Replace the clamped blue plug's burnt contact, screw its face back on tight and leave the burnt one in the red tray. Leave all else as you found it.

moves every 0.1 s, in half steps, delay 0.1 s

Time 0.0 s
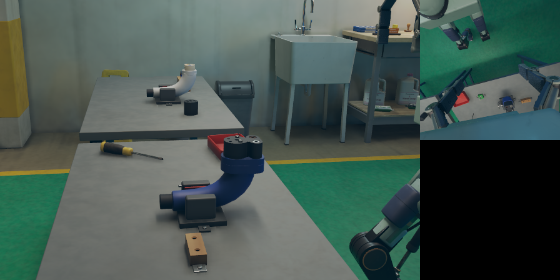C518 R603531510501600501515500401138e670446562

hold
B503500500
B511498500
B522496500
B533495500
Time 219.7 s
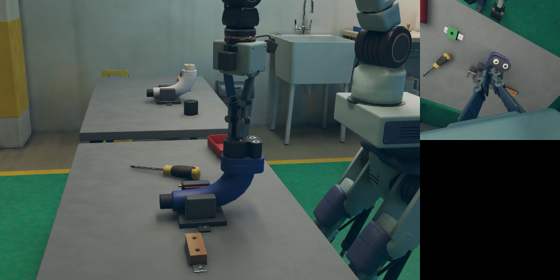C518 R516572491501600500569499428008e575458536

R496502500500618502500
R496502502500620502500
R496502502500620500500e518502476
R496502502500618500500
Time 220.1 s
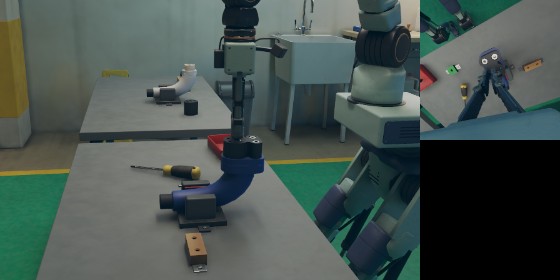C518 R516572491501600499488499401008e578458532

R496502502502618502500
R496500502502618502500
R496500502500618502500
R496500504500618502500
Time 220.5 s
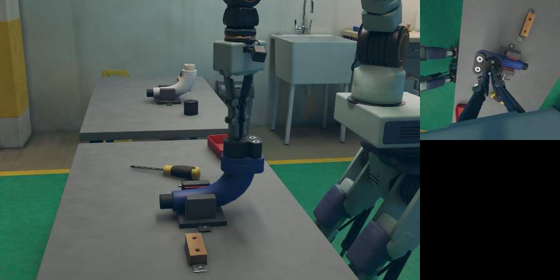C518 R516572491501600499416500446008e582458527

R496500504500620502500
R496500502502620502500
R498500502502620502500
R498500502500618502500
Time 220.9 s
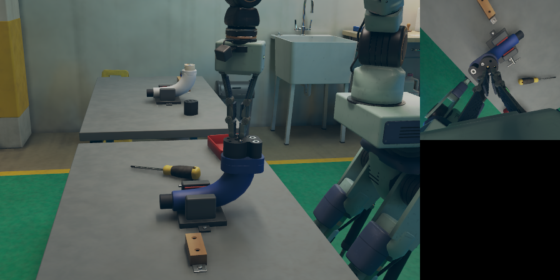C518 R516573491500600499405500531008e585459523

R498500502500610502500
R496500502500570502500
R496500502502526502500
hold
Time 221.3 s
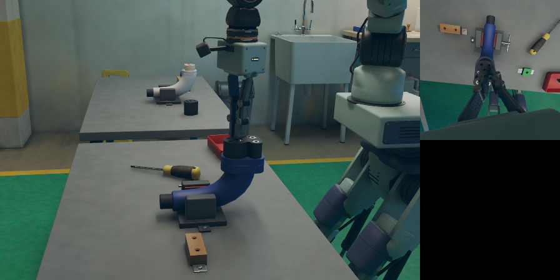C518 R516573491499600499450500586008e589461518

R496500504500500500500
hold
hold
R496500502502452500510
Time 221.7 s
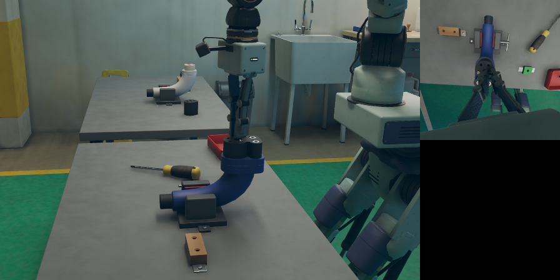C518 R516573491500600499452500588008e589461518

R496500500502404498507
R498500500502386498500
R500502498500386498500
R502500500500384500500
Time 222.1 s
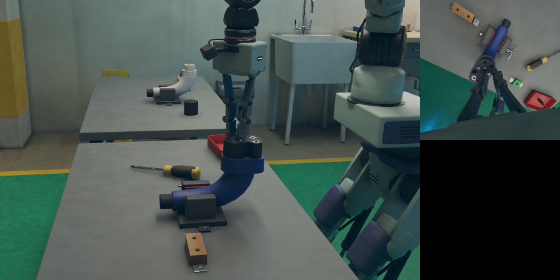C518 R516573492500600500413500549015e586460521

R500500500500386500500
R500500500500386498500
R500500500500386498500
R500500500500386498500
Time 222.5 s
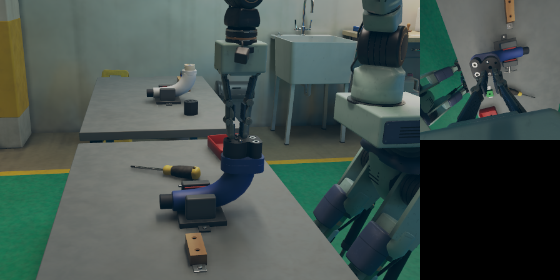C518 R516573491500600500406500466015e583458526

R500498500500386500500
R500500500500386500500
R500500500500386498500e490498514
R500500500500386498500
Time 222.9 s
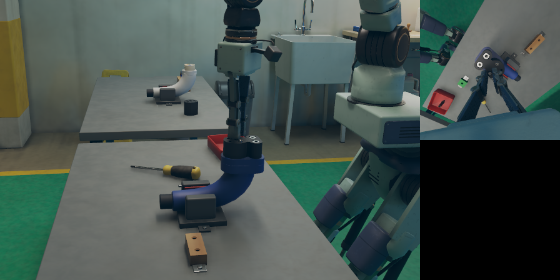C518 R516573491499600500465500406015e580458531

R500500498500386498500
R500500500500386500500
R500500500500386500500
R502500500500386498500
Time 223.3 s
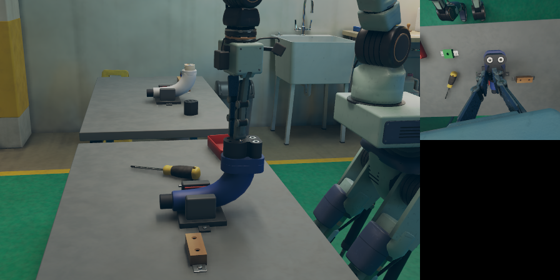C518 R516572491500600500548500412015e577457534

R500500500500386498500
R500502500500386500500
R500500500500386500500
R500500500500386500500
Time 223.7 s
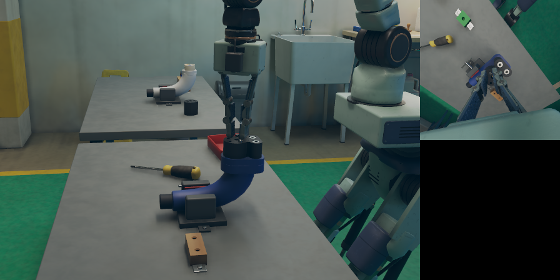C518 R516573491500600500598500479015e574457538

R500500500500386498500
R500500500500386498500e490502512
R500500500498384500500
R502500500498386500500
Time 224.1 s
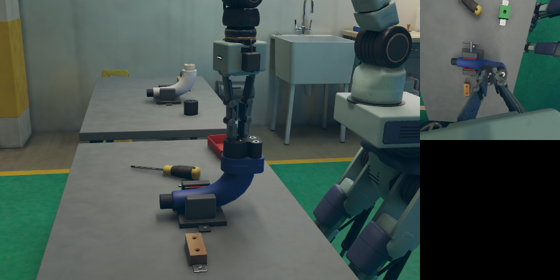C518 R516572491500600500580500560015e571458542

R500500500500386500500
R500500500500386500500
R500500500500386500500
R500500500500386500500
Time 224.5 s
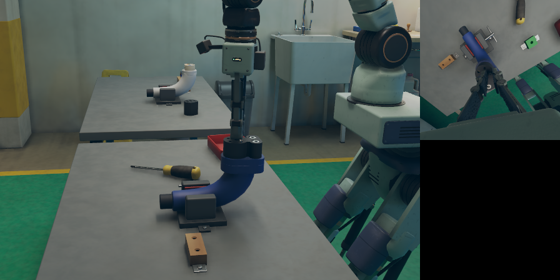C518 R516572491500600500506500600015e568458546

R500500498500394500500
R500500500500434500500
R500500500500478500500
hold
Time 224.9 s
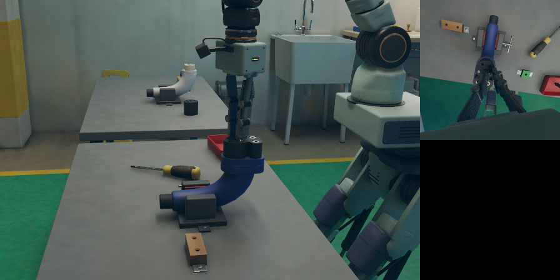C518 R516572491500600500440500580015e565460550

R500500500
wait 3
R500500502
hold
hold
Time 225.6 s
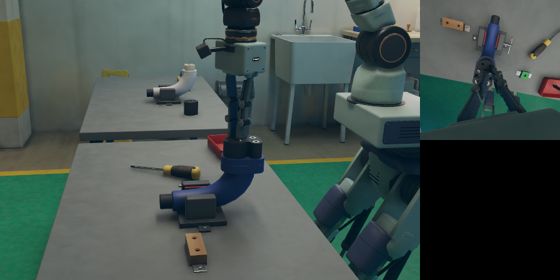C518 R516572492500600500439500579015e565460550

hold
R500500500500546500485
R500500500500594500500
R500500500500614500500
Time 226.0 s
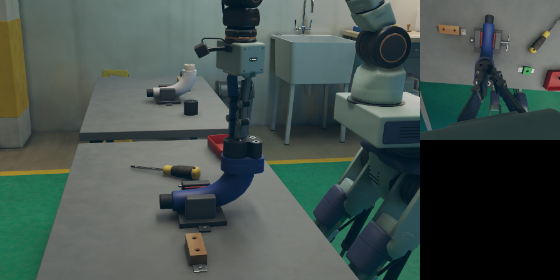C518 R516572492500600500459500591010e566459549

R498498500500616500500
R498498500500614500500
R498498502500614500500
R498498502502614500500
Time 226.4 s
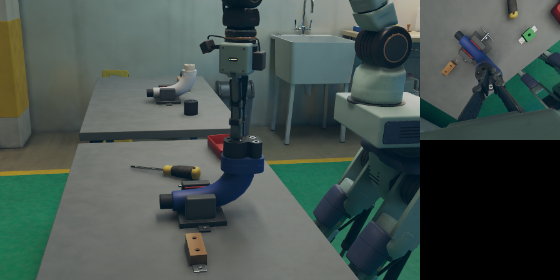C518 R516573491500600500542500591008e569458545

R500498502502614500500
R500498502502614502500
R500498502502614502500
R500498502502614500500
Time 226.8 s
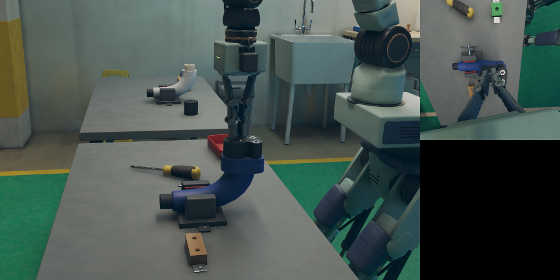C518 R516573491500600500596500527008e572458541

R500498502500614500500
R500498502500614500500
R500498502500614500500
R500498502502614500500e518500476
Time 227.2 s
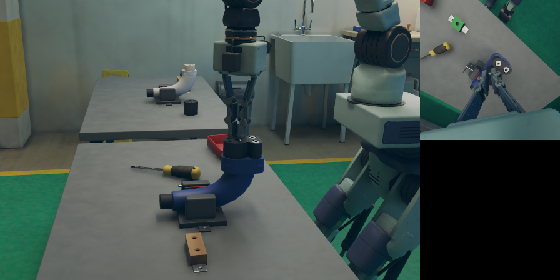C518 R516573491500600499583500445008e575457538

R500498502502614500500
R500498502502614500500
R500498502500614502500
R500498502500612502500
